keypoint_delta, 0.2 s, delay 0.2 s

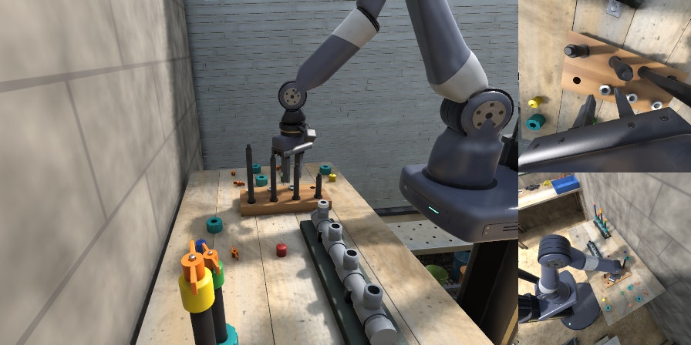R 81 330 743, 0 100 -1, -77 0 -64, 36. Base. Camera 401, -1 39 92, 100 4 0

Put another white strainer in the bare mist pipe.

R500527498498499503498499503
